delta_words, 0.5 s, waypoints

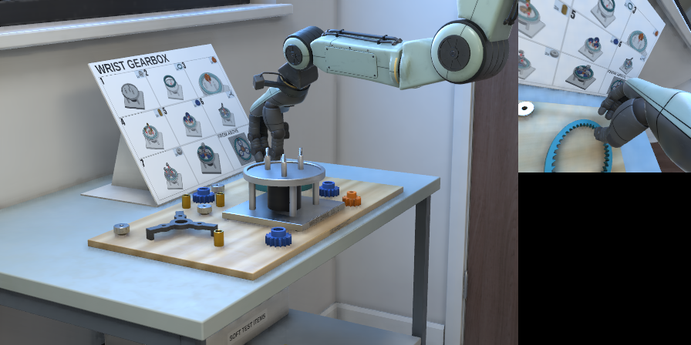R 15 393 1729, 0 100 0, -45 1 89, 27, tips 20 33 149, 30 79 150, 8 79 150, -13 49 80. Camera 451, 0 24 97, 100 2 0

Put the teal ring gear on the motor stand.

R right 1 down 27 cw 1t500500500i500500500m500499500r500499500
